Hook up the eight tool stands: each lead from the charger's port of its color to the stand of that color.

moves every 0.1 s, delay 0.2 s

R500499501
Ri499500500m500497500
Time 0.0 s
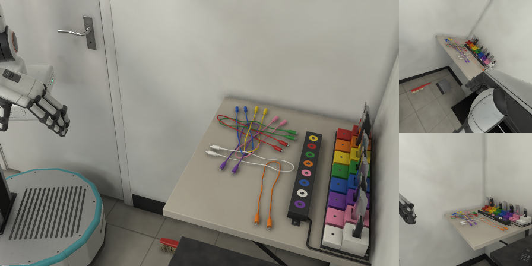C537 R389671484500600500600500508136t521485675i530648677m506649678r482650673l460647646e333571571

Ri497500500m500473498r500485502l500497502
Ri494500500m501438479r501441491l502469509
Ri493500499m502423446r502416458l509424494
Rm503445439r503429424l510414454
Rm502477457r501468434l507445436
Rr501494465l501486451
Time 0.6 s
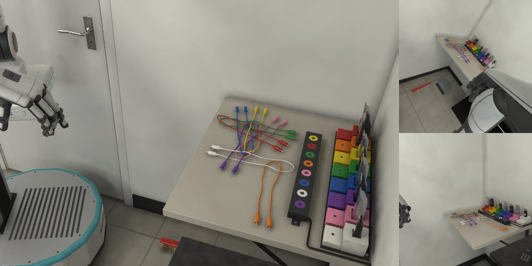C537 R389671484500600500600500508104t521484675i523646677m507573640r484573647l466588650e333571571

Rm500498491l501501481
Rm500500493r501500497
Rm500500495l501500497 B502498500
Rl501500497 B507492500
B514484500
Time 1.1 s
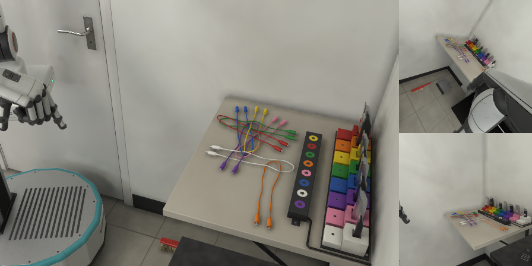C537 R390671484500600500600500508097t521484675i522643678m509562606r486557594l470555589e334571571

Rl500500498 B521476500
B528468500
Rl500501498 B533462500
B537458500
B540454500
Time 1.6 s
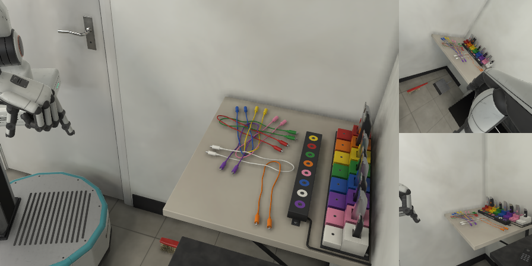C537 R401671473500600500600500507097t521484675i522643678m509562606r486557593l469555586e347571558

B543451500
B545449500
B544450500
B543451500
B540454500
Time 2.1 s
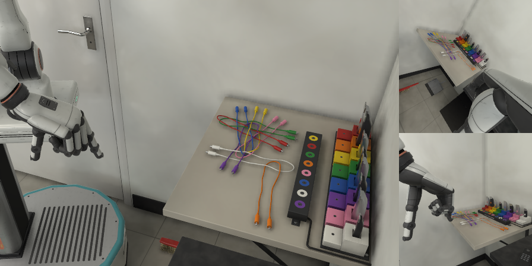C537 R426671449500600500600500508097t521484675i522643678m509562606r486557593l469556585e373571533

B537458501
B533462501
B528469500
B521476500
B514484500
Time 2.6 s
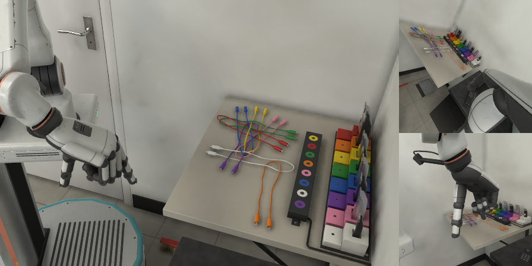C537 R449671428499600501600501508097t521484675i522643678m509562606r486557593l469556585e394571513

B507492500
hold
hold
hold
hold
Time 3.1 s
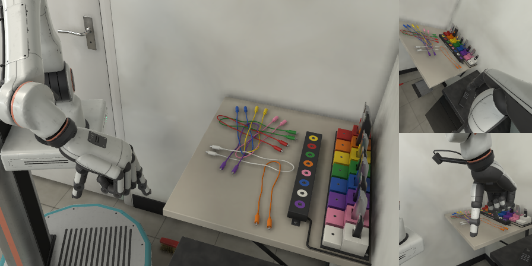C537 R454671423499600500600500508097t521484675i522643678m509562606r486557593l469556585e398571509

hold
hold
R507503500500502499500t500503501i499499500
R515507500500505499500t500508501i500493500
R526512500500508498500t500511501i500491500
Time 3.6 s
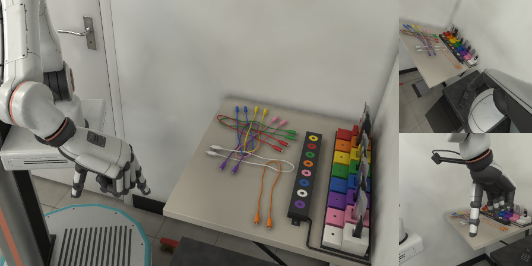C537 R455672422500600500600500507096t521485675i522642678m509562606r486557593l469556585e398571509

R534516500500511497500t500512500i500492499
R537518500500513496500t500512500i500491499
R538518500500514495500t500513500i500489500
R538518501500515495500t500513500i500488500
R537517501500516495500t500512500i500488500
